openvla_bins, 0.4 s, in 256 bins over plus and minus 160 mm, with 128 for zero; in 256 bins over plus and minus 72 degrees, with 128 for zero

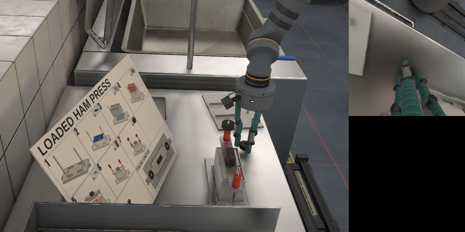R 203 79 1158, -5 84 54, 95 21 -24, 31. Base. Camera 706, 5 -84 -54

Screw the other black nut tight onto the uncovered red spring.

127 126 121 128 122 124 54 128 128 128
